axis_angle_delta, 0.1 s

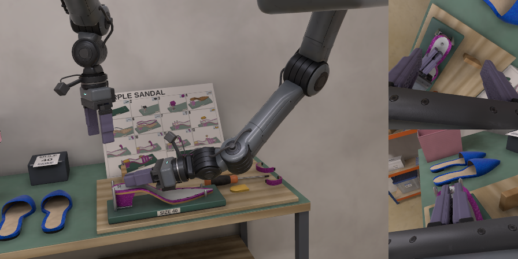R 502 80 104, 81 56 -17, 57 -82 0, 8. L 555 114 231, 0 0 -100, 94 -34 0, 94. Base. Camera -291 793 504, 60 -76 -25, -79 -61 -7

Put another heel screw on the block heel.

right position: 0.0 0.1 0.0; rotation: 0.60 0.11 0.79 0.1; gripper: 1.8
left position: 0.0 0.0 0.0
base: 0.0 0.0 0.0
